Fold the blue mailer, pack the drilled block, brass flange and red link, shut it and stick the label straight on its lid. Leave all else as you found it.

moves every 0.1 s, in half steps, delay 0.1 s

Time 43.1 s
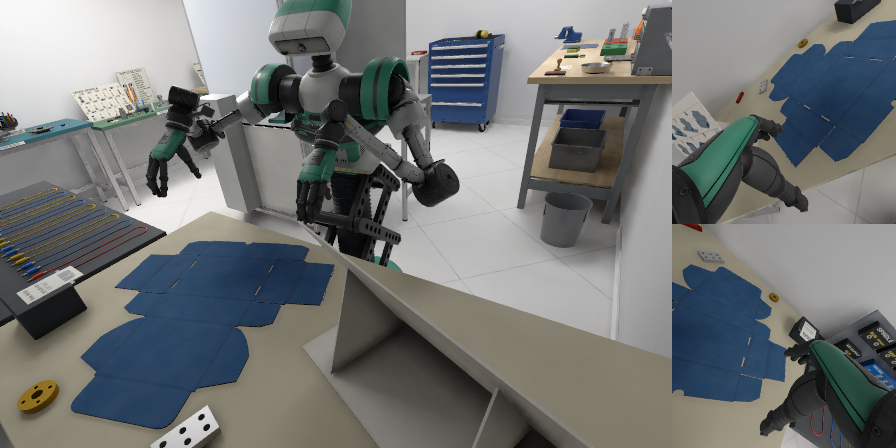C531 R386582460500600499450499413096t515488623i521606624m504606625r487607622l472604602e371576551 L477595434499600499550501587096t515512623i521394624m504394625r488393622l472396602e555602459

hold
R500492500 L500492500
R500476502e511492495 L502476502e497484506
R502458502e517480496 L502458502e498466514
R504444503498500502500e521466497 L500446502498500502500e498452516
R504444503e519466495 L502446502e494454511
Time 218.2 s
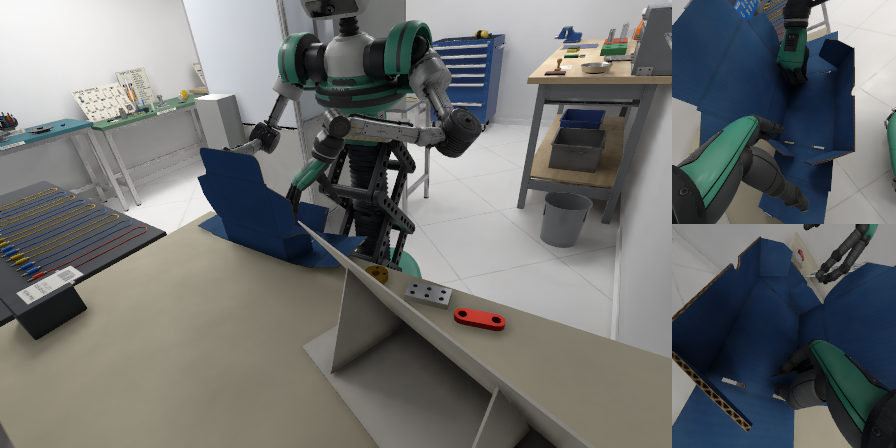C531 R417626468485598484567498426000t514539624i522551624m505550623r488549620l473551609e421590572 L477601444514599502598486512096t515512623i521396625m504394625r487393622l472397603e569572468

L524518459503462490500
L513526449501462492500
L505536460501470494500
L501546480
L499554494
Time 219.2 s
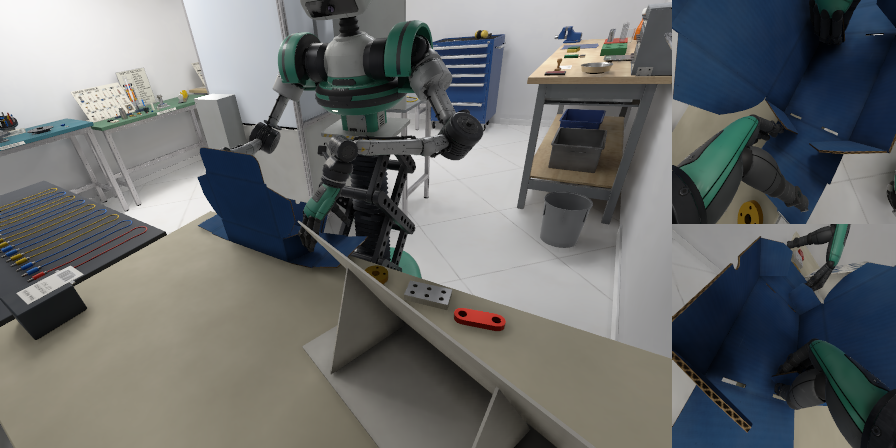C531 R417626468485598484567498426000t514539624i522551624m505550623r488549620l473551609e421590572 L481616437519598509589479541096t515512623i521396625m504394625r487393622l472397603e571575471

L485502520
L483502520
L481502518i500498499
L482502516
L486500510
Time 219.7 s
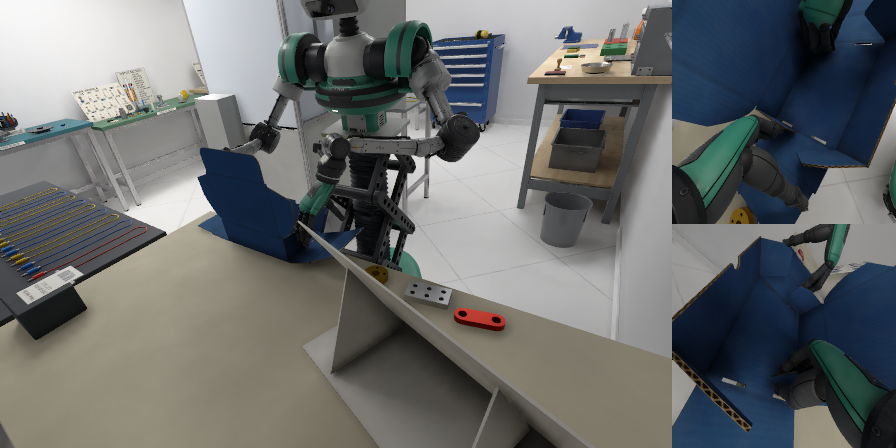C531 R417626468485598484567498426000t514539624i522551624m505550623r488549620l473551609e421590572 L477616442519598509589479541096t515512623i521396625m504394625r487393622l472397603e570576472

Li500496499
L496490497i500495498
L501472494i500495498
L503454490
L505448491i500499500
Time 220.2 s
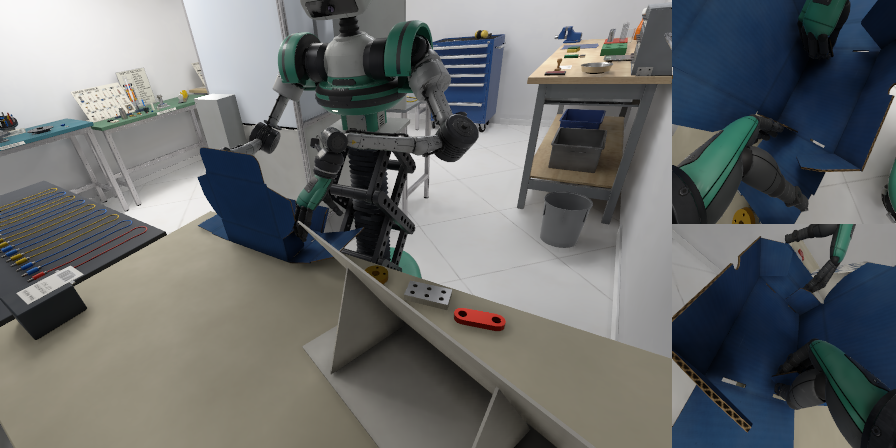C531 R417626468485598484567498426000t514539624i522551624m505550623r488549620l473551609e421590572 L477611443519598509589479541096t515512623i521393623m504394625r487393622l472397603e569576471

L508438487i500501501
L515424482
L513436482
L506470489
L499496494
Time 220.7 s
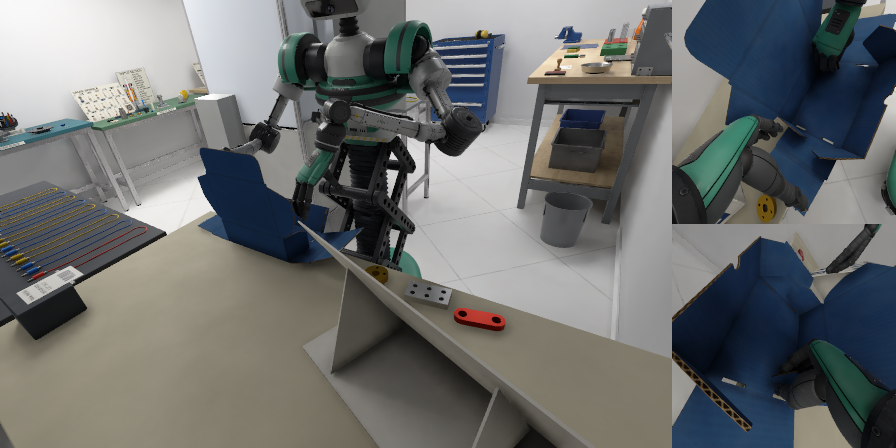C531 R417626468485598484567498426000t514539624i522551624m505550623r488549620l473551609e421590572 L480595441519598508589480541096t515512623i521394624m504394625r487393622l472397603e569570467

hold
L496502497
hold
hold
L495504495
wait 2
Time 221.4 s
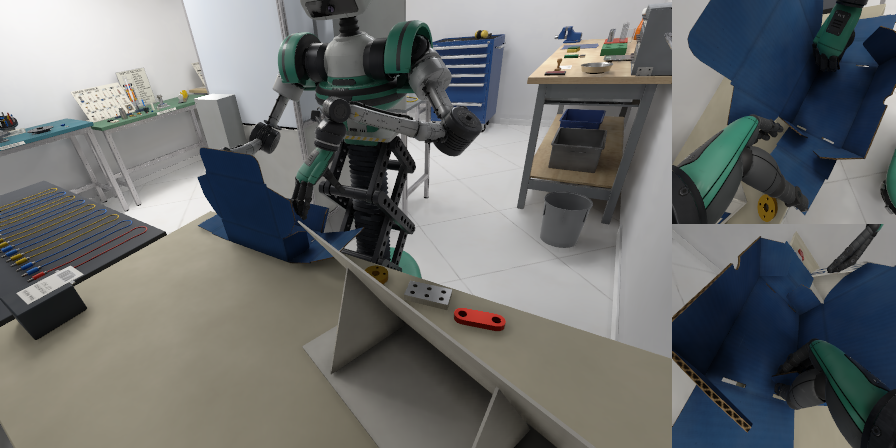C531 R417626468485598484567498426000t514539624i522551624m505550623r488549620l473551609e421590572 L479595440519598509589479541096t515512623i521394624m504394625r487393622l472397603e569570467

hold
hold
Le488522511
Le472546526
Le461558537
Le454554540
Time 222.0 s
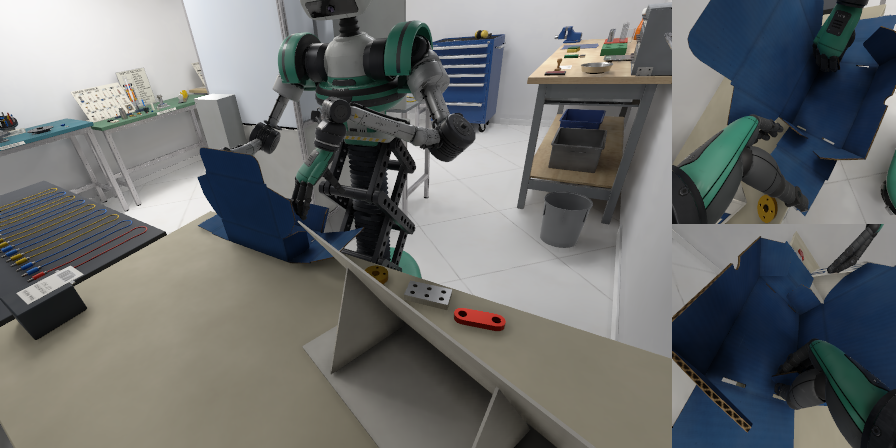C531 R417626468485598484567498426000t514539624i522551624m505550623r488549620l473551609e421590572 L479595440518598509589480541096t515512623i521394624m504394625r487393622l472397603e566575470

Le450552542
Le446548543
Le441542544
Le452530538
hold
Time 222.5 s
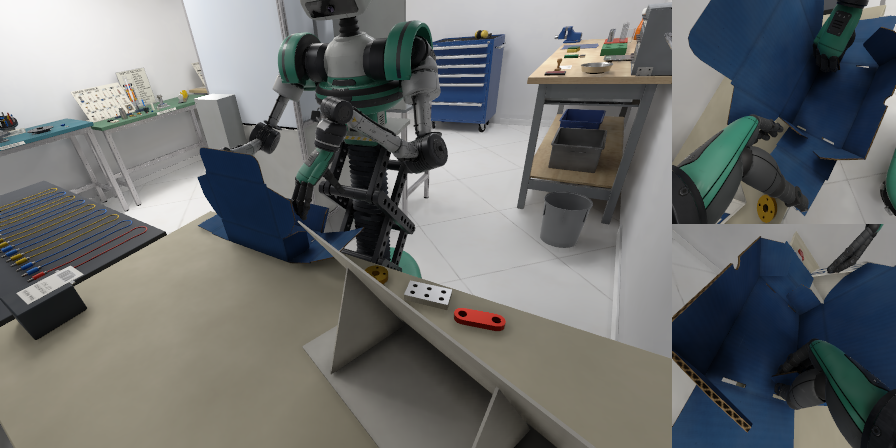C531 R417626468485598484567498426000t514539624i522551624m505550623r488549620l473551609e421590572 L480595440518598509589480541096t515512623i521394624m504394625r487393622l472397603e553588481

hold
hold
L530510516494502513500
L562520535488502527500
L583526546485502534500e611552604
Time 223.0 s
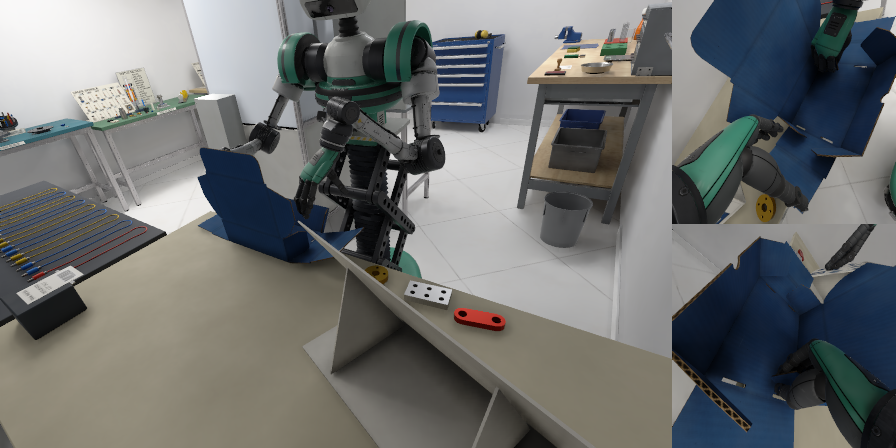C531 R417626468485598484567498426000t514539624i522551624m505550623r488549620l473551609e421590572 L483596443513599506590486541096t515512623i521394624m504394625r487393622l472397603e553591485

L581524545485502534500e606540622
L579526545485504532500e598524637
L575530545487504533500e586508651
L563554541488500531500e567494663
L551578537488498531500e546480664
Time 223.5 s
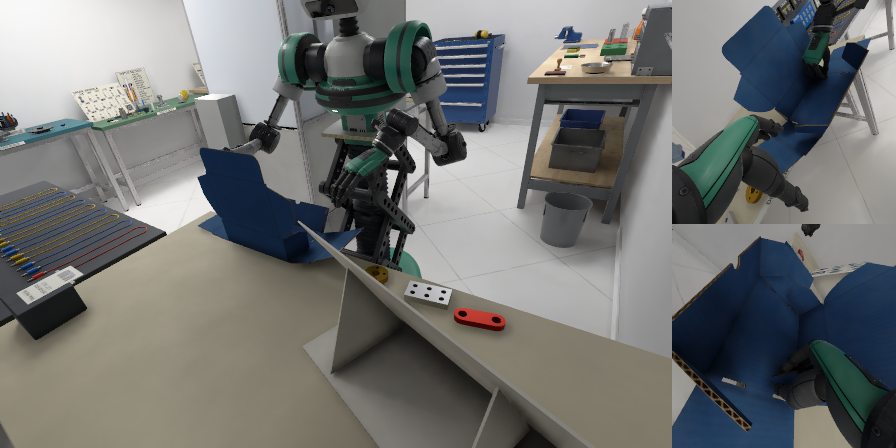C531 R417626468485598484567498426000t514539624i522551624m505550623r488549620l473551609e421590572 L503603454481598492590520538096t515512623i521394624m504394625r487393622l472397603e579600518

L542594534488496529500e549460644
L538598531488494527500e552450608
L524594519493496521500
L507588507498496516500
L492582497501498510500
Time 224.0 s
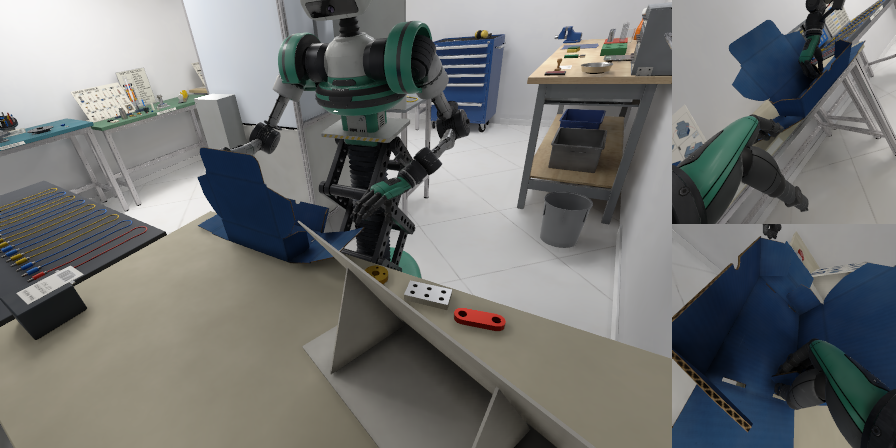C531 R417626468485598484567498426000t514539624i522551624m505550623r488549620l473551609e421591572 L512626462459590482581544538096t515512623i521394624m504394625r487393622l472397603e591591550

L486580496503500508500e496506487
L486576496503500508500e501506476
L485570492503500506500e491512477
L479546479501500504500e482518471
L471516464
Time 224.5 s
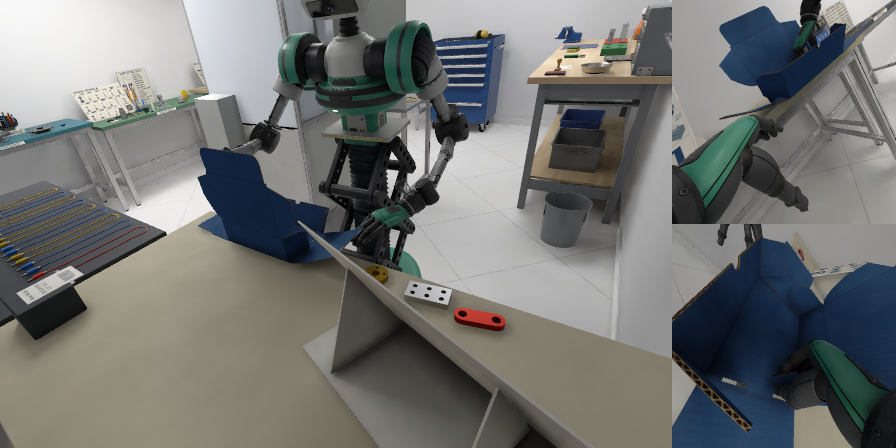C531 R417626468485598484567498426000t514539624i522551624m505550623r488549620l473551609e421590572 L508645461453587484577550539096t515512623i521394624m504394625r487393622l472397603e590593547

L470500453
L470494453
L472482466504502499500
L479470477506502499500
L490462483508502499500
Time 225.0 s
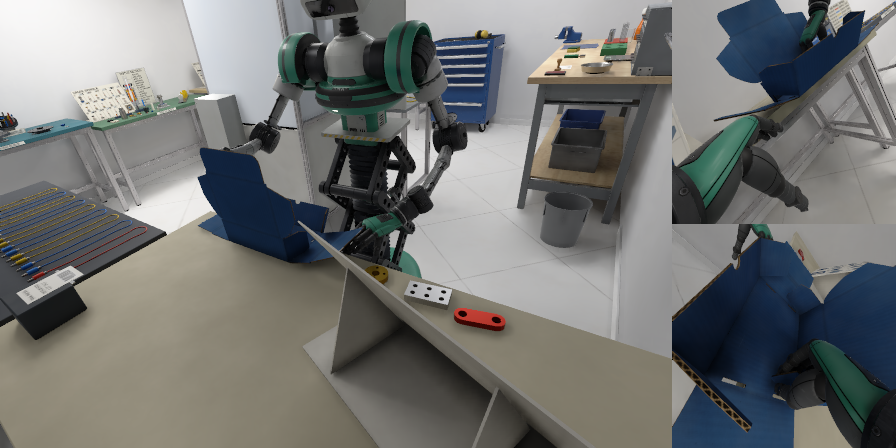C531 R417626468485598484567498426000t514539624i522551624m505550623r488549620l473551609e421590572 L501643451452587485578549539096t515512623i521394624m504394625r487393622l472397603e586597536

L498460486510502499500
L496458487512502502500
L489458492514500502500
L482458500514500502500
L477458503512498502500
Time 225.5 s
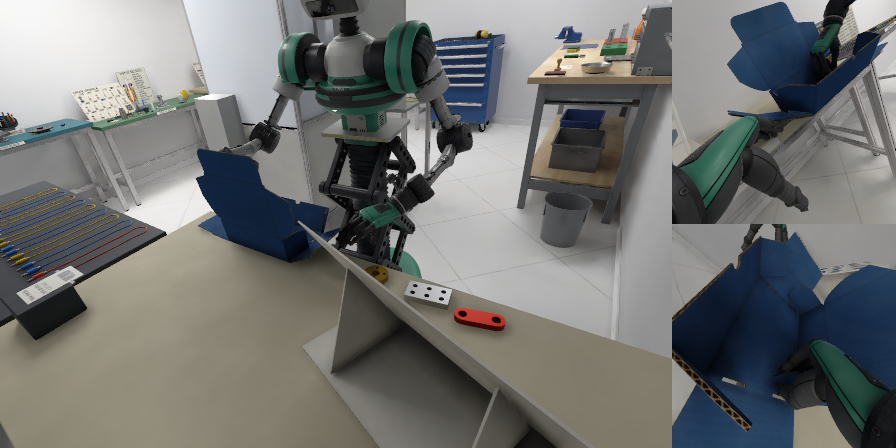C531 R417626468485598484567498426000t514539624i522551624m505550623r488549620l473551609e421590572 L500632450452587494577546544096t515512623i521394624m504394625r487393622l472397603e588597531

L477458503508496501500
L482454502506494503500e491506505
L483454504503494505500
L483456506501492506500i501500500
L478464515497486510500
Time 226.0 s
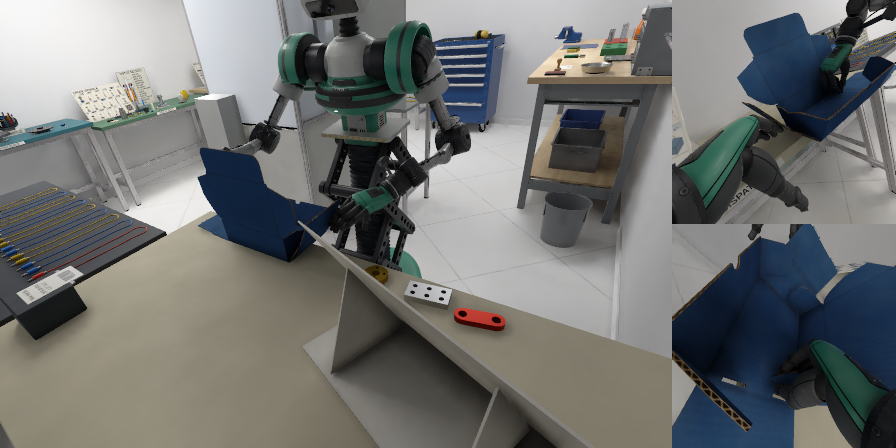C531 R417626468485598484567498426000t514539624i522551624m505550623r488549620l473551609e421590572 L495620451449586497574546549096t515512623i520395624m504394625r487393622l472397603e586598530

L472470524494480511500
L466472528491476509500e475500565
L464474527489476507500e475498561
L460476525487476504500e465498564
L463478521487476504500i501498499e455498564
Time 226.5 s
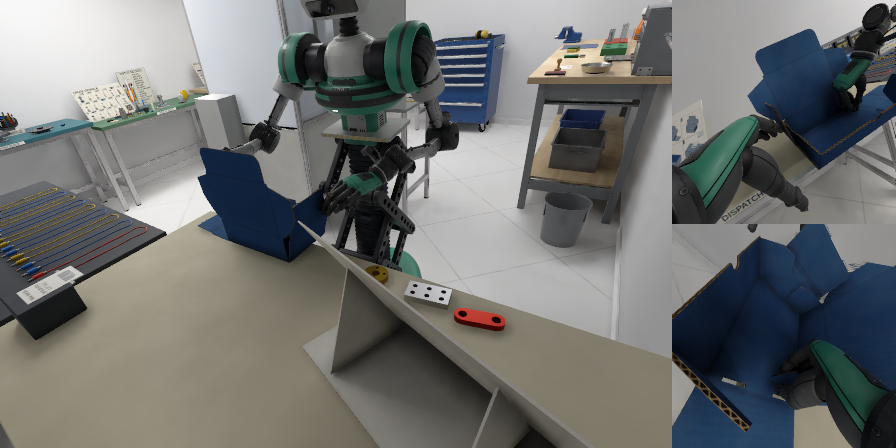C531 R417626468485598484567498426000t514539624i522551624m505550623r488549620l473551609e421590572 L488612458445581481560555559096t515512623i521395624m504394625r487393622l472397603e581598544

L474484511492484503500e466496544
L488494502e488498516
Li501500500
Li501502501
Li501503501
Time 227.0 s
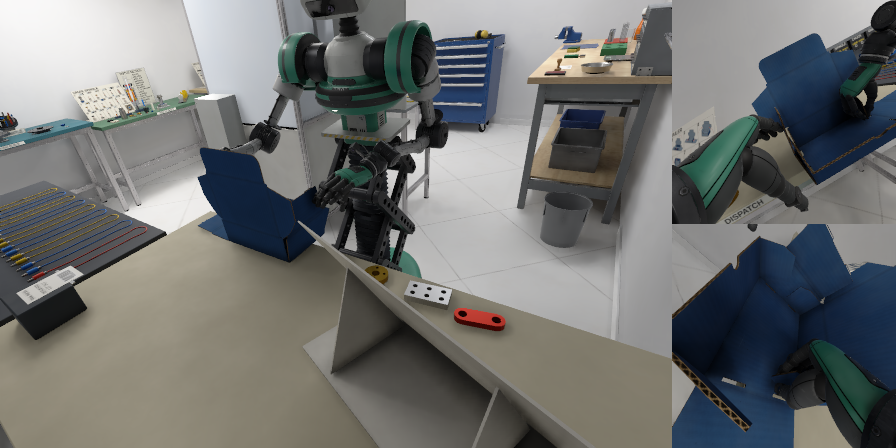C531 R417626468485598484567498426000t514539624i522551624m505550623r488549620l473551609e421590572 L484609460445579471553559561096t515512623i521394624m504394625r487393622l472397603e574597553

Li501504501e529500478
Le554496457
Li501504501e562492448
Li500504501e555490449
L498504498i500505501e551488449
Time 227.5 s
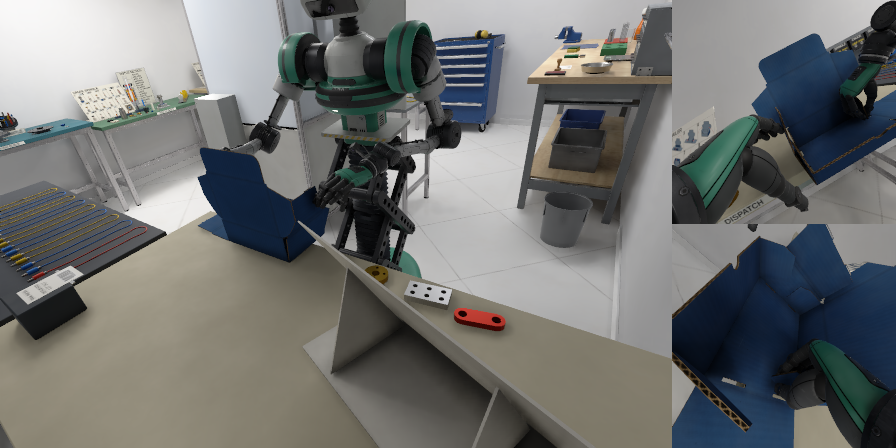C531 R417626468485598484567498426000t514539624i522551624m505550623r488549620l473551609e421590572 L484609460445579472553559561096t515512623i521398625m504394625r487393622l472397603e583597546

Li500505501e548486448
Li500504501e544484447
L497502495500498500500i500504501e537482449
L484498502496490499500i500504501e490504503
L466494511494476499500e428530569
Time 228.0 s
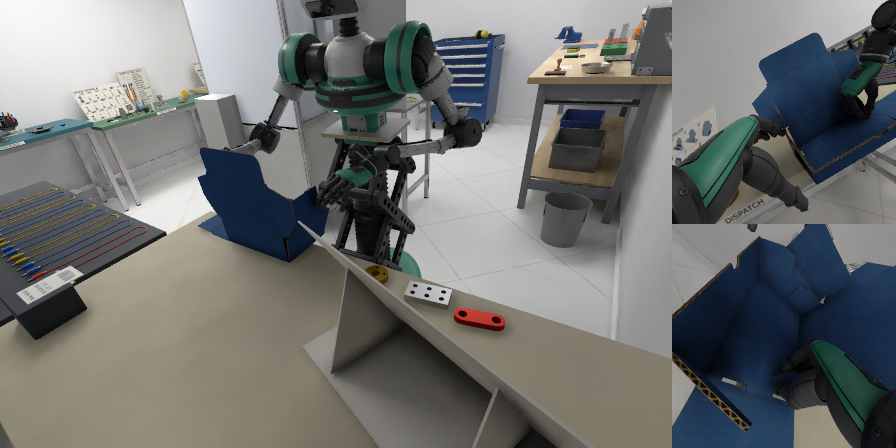C531 R417626468485598484567498426000t514539624i522551624m505550623r488549620l473551609e421590572 L484609460446578470552559561096t515512623i521404626m504394625r487393622l472397603e594593533

L455490508494474497500i501502501e405536572
L453490490495480495500e420530527
L453492471499488494500e442526478
L457494464501492494500i501499500e457522446
L457494464503496490500i501498499e463518434
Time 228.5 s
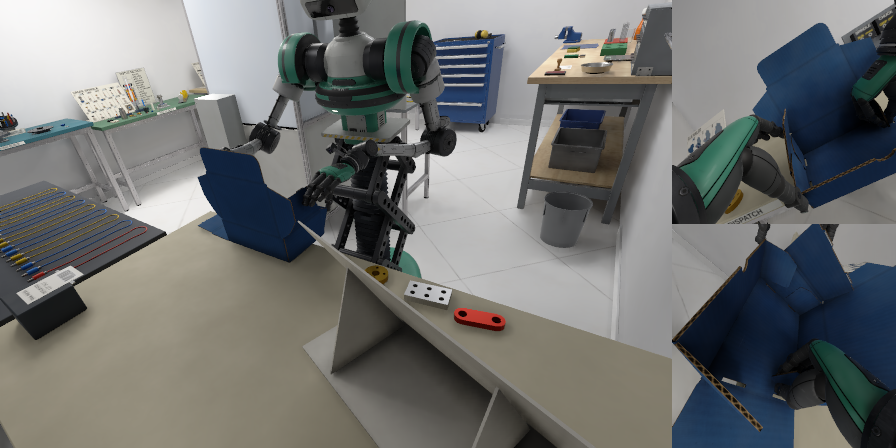C531 R417626468485598484567498426000t514539624i522551624m505550623r488549620l473551609e421590572 L473606458454579459543560567096t515513623i521407627m504394625r487393622l472397603e577600541

L456498470508500487500e464514424
L452502481513504482500i500498500e463510416
L450506493517506476500t501497501e455506419
L455514502520510470500
L463520505520512468500t502495502i502498499
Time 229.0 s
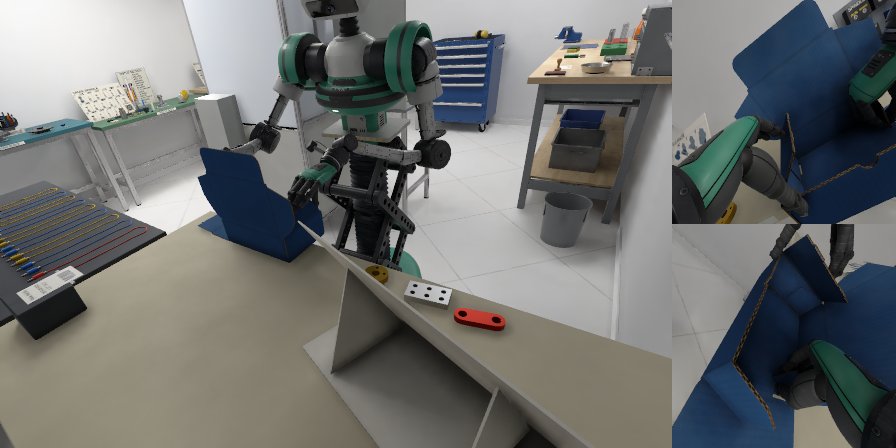C531 R417626468485598484567498426000t514539624i522551624m505550623r488549620l473551609e421590572 L463606454467588467552546572096t513516622i520405627m504394625r487393622l472397603e567604521

L473524502520514470500t503494502i502496499
L480526499522516473500t503493503i502496499
L488528498524518475500i501499500
L492526499524520475500t502493502i501499500
L507524509517526482500i501500500
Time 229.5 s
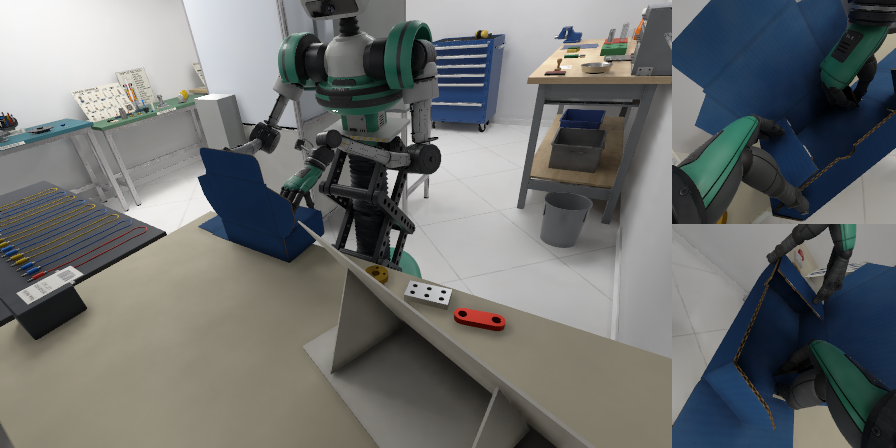C531 R417626468485598484567498426000t514539624i522551624m505550623r488549620l473551609e421590572 L459612455487598487569518570096t516513623i521400626m504393625r487393622l472397603e556602509

L522522519507530493500i500496499
L535522525502534500500i500495499
L539516524499536504500i499495499m500503501
L536514515499536506500t499503499m500504501r500502500
L529512508501536504500t499504499
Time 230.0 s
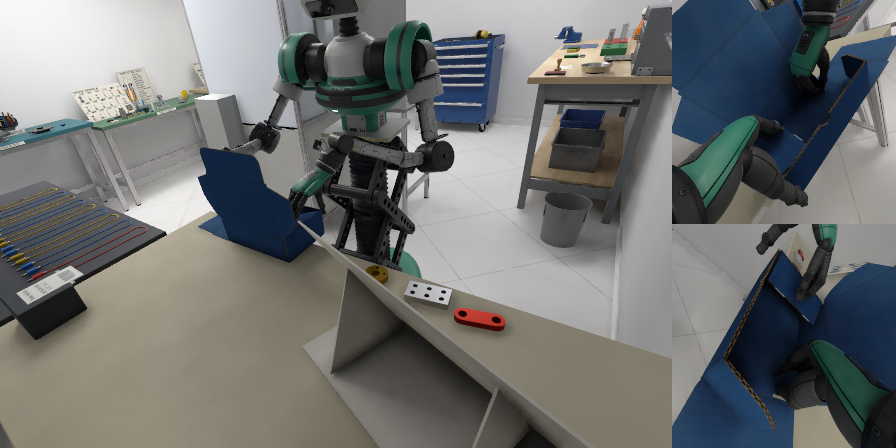C531 R417626468485598484567498426000t514539624i522551624m505550623r488549620l473551609e421590572 L466615461488599492587514547096t516508624i521395625m504391625r487391621l472397603e565600505

L520508503502526502500t499504499m500504501
L508506499502512500500m500505501r501503501
hold
hold
Lr500502501
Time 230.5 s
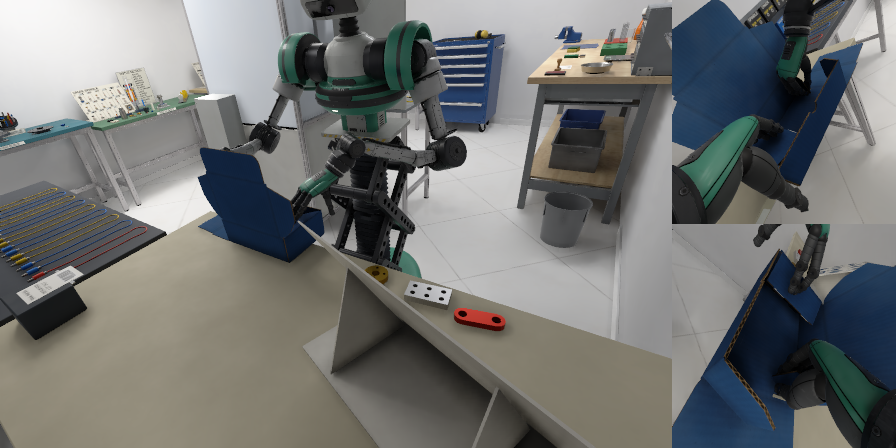C531 R417626468485598484567498426000t514539624i522551624m505550623r488549620l473551609e421590572 L470616462485599494593516534096t515512623i521395624m504393625r488393621l472397603e573598503

hold
Lm500504500
Lm500504500
Lm500504500
Lr500502501
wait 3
Lm499502501
hold
hold
Lm499501501
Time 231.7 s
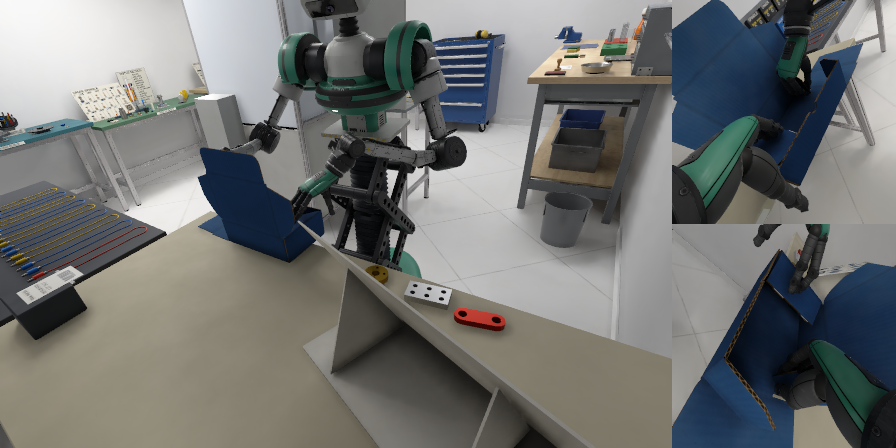C531 R417626468485598484567498426000t514539624i522551624m505550623r488549620l473551609e421590572 L470616462485599494593516534096t515512623i521395624m504395625r488393622l472397603e573598503

hold
hold
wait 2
Lm500500499r499502500
hold
hold
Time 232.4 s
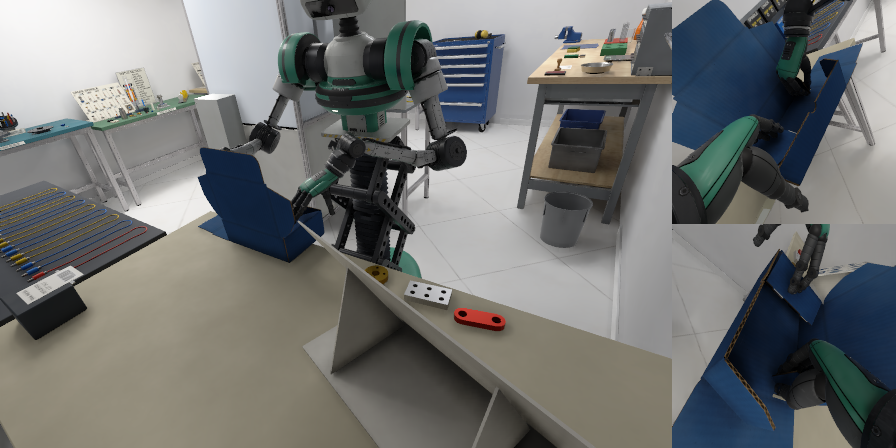C531 R417626468485598484567498426000t514539624i522551624m505550623r488549620l473551609e421590572 L470616462485599494593516534096t515512623i521395624m504395626r487393622l472397603e573598503

Lr500502500
Lm500500501
hold
hold
Lr500502501
hold
Lm499500500
hold
hold
hold
hold
hold
hold
Lr500502501
hold
Lm500501499
hold
hold
hold
Lm500500501
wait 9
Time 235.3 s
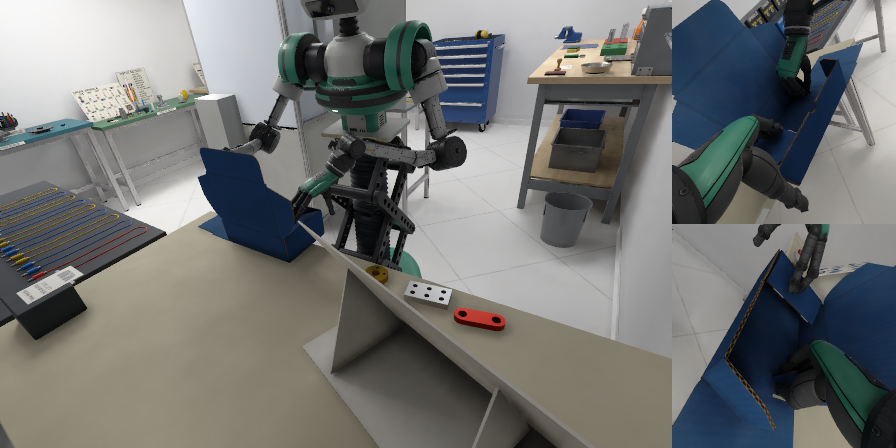C531 R417626468485598484567498426000t514539624i522551624m505550623r488549620l473551609e421590572 L470616462485599494593516534096t515512623i521395624m504393625r487393621l472397603e573598503

Lr499502501
hold
hold
hold
Lr499503500
Lm501501500
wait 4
Lm499501500
Lr500502501
hold
hold
hold
Lr500503501
hold
hold
Lm499500501
hold
hold
Lr500502501
Lm500501500
hold
hold
hold
Lm500501500
hold
hold
hold
Lm500502499
Lt500497501i500502501l500501501
L499504492502510498500t500490501i500509501m500506500r500507500l500505503
L497502481503524494500i500509501m500511501r500512500l500509504
L495504475503534490500m500513501r500512500
L496506473503538490500t499495500i500504500m500506500r500506500l500501501
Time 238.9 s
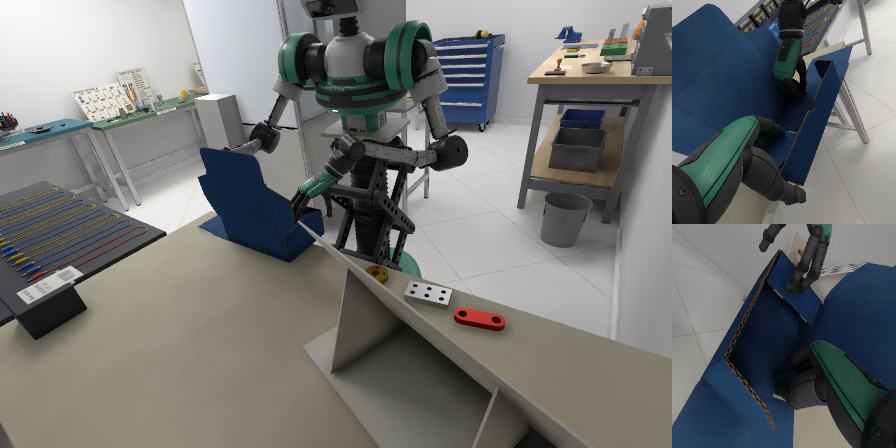C531 R417626468485598484567498426000t514539624i522551624m505550623r488549620l473551609e421590572 L469616460487599496596514523086t516503624i521404625m504400625r488400621l472404606e573597500

L495506475503540492500i500504500m500505500r500506500l500501501
L495506475503538492500t500494501i500502500m500501500
L495506475499538492500t501487501i500505501m500503501
L495506475495538493500t501500500i500501500m499502500
L493508475491536495500t500504500m499503500
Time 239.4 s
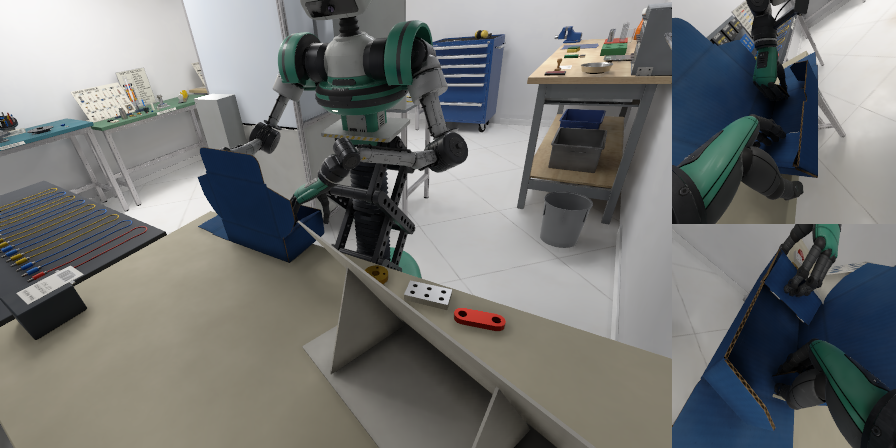C531 R417626468485598484567498426000t514539624i522551624m505550623r488549620l473551609e421590572 L469616455493600499599507489070t515492625i521409626m505406625r488407621l472406608e568591487

L494508473488536496500
L493508475486534498500
L493508475486532500500m499503500
L491508475480528501500
L487510474473522504500
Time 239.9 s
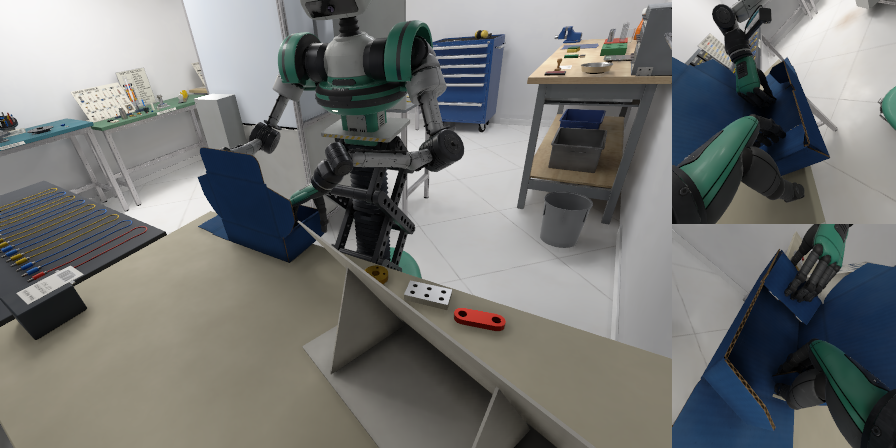C531 R417626468485598484567498426000t514539624i522551624m505550623r488549620l473551609e421590572 L467618449492599489591502458076t515499625i521407625m504407625r488407621l472406608e563587481

L486512472469518508500i500501500
L486514472466516510500
L485514474466514510500
L485514478464514509500i500503500m501500500
L487514480464510509500m501499500
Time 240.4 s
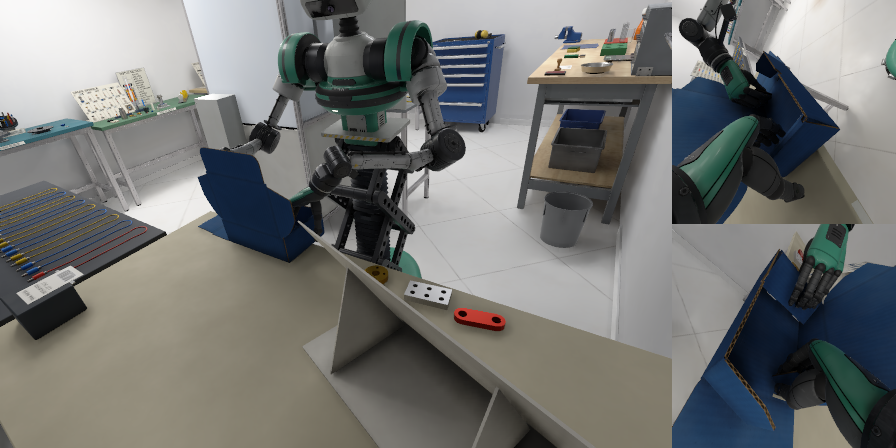C531 R417626468485598484567498426000t514539624i522551624m505550623r488549620l473551609e421590572 L464620442481591463583494445076t515499625i521406625m503409625r488407621l472406608e564586480

L488514482464506511500i500504500
L490514484464504513500i500504501m500499500
L490514486464504513500
L491512489472504510500i500504501
hold
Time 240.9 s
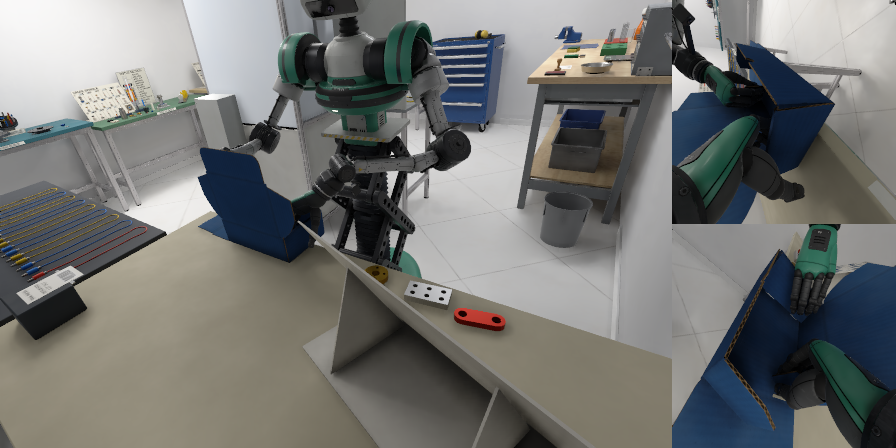C531 R417626468485598484567498426000t514539624i522551624m505550623r488549620l473551609e421590572 L461622438470572438581485443076t515499625i521408625m504408625r488407621l472406608e569588484

hold
Lt500501499i500499500m500501500r500501500l500501500
Lt502486499m500511500r499513500l497502501
Lt503472500m499507502r497510501l496508503
Lt502474500m499513498r497510501l497509503
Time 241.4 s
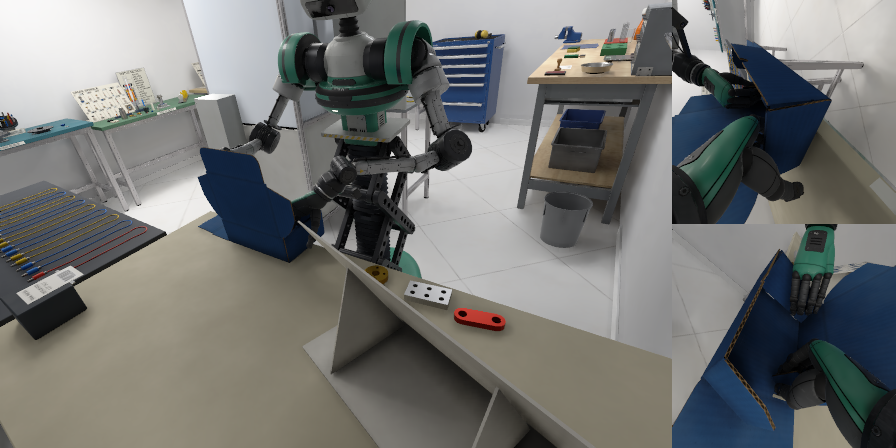C531 R417626468485598484567498426000t514539624i522551624m505550623r488549620l473551609e421590572 L461622438468570436581484443066t516491625i521407625m504414625r487415621l470408608e570589485

Lt503471495i500502500m499513497r498509501l499505501
Lt504472492i500514501m500513497r500510500
Lt504473490m500513497r501510500l500502500
Lt504474488m501513496r501510499l501505501
Lt502474488i500505500m501512496r501510499l502506501
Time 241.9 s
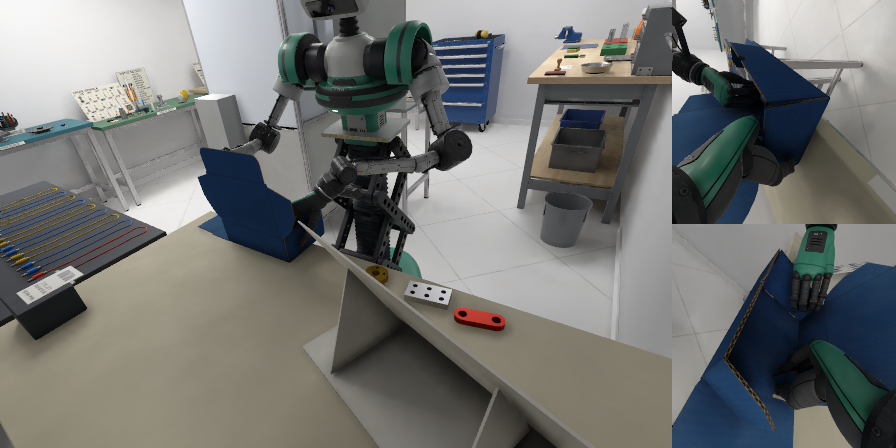C531 R417626468485598484567498426000t514539624i522551624m505550623r488549620l473551609e421590572 L461622437469569435581484443021t520458621i521418626m503427623r485429622l468416610e570589485

L494502501t502474487i500505500m502512496r501510499
Lt501474486r502509498
Lr502509498l500502500
hold
Lt497493497i500502499m500498502r501493499l502494498
L498504500t496494497i500509498m500501501r501491499l502499498
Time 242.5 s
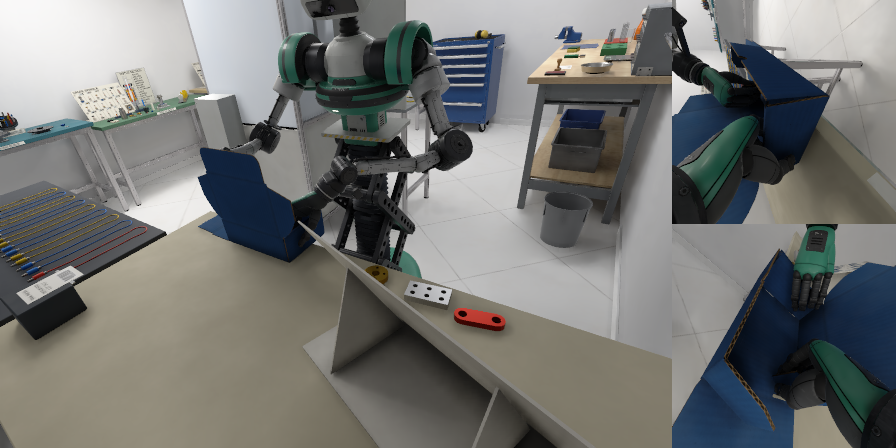C531 R417626468485598484567498426000t514539624i522551624m505550623r488549620l473551609e421590572 L461622437468569435581484443019t520457622i521419626m504427623r486435623l470423611e570588484

L501504496t498483492i500515497m500505500r501493499l502503498
L503504492t500478489i500517497m501508498
L507502491r500504499l500503500
L510502489i500517497m501508497l500502500
L510504489m501510497
